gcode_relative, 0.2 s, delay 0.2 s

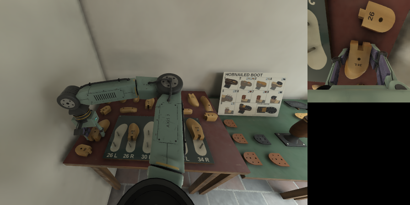R 537 321 865, 0 0 -100, -12 99 0, 58. Base. Camera 241 4 1352, 76 3 -65, 4 -100 0

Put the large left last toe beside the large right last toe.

G91 G1 X1.8 Y-19.6 Z23.0 A0.0 B0.0 C0.0 S48.8
